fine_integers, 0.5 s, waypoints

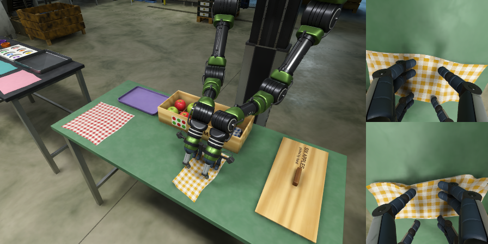R 715 -47 34, -2 0 -100, -100 5 2, 44, tips 0 -31 145, 12 30 146, -12 30 146. L 724 46 35, -2 0 -100, 100 -5 -2, 44, tips 0 31 145, 12 -30 147, -12 -30 146. Base. Camera 1264 244 772, -65 -41 -64, -53 85 0
71515,-4697,3411,21580,-22654,-233,4373,0,-3111,14528,1151,2990,14640,-1152,2953,14637,72370,4606,3537,-22701,-21496,206,4376,0,3110,14526,1152,-2983,14655,-1151,-2970,14635,0,0,0

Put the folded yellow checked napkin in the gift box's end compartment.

71570,-4934,1508,21580,-22662,-232,4355,0,-3120,14523,1151,2939,14638,-1152,2904,14636,72352,4363,1701,-22701,-21497,205,4432,0,3147,14484,1151,-3033,14615,-1151,-3004,14640,0,3,3
